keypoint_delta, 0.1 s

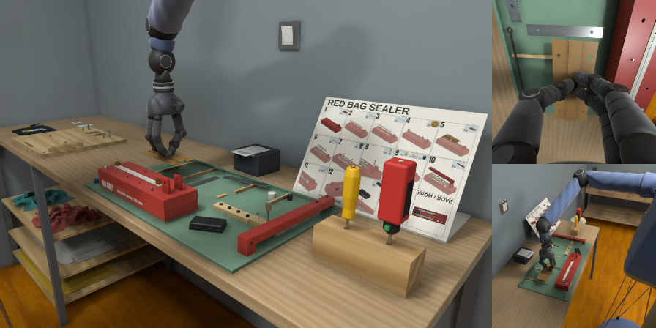R -240 300 1093, 0 100 0, -71 0 -70, 0, tips 0 -11 177, 15 11 178, -15 11 178. Camera 406, 0 30 95, 100 0 0

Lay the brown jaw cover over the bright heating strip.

R486488451502501502496501496t500504498i500496499m500497499
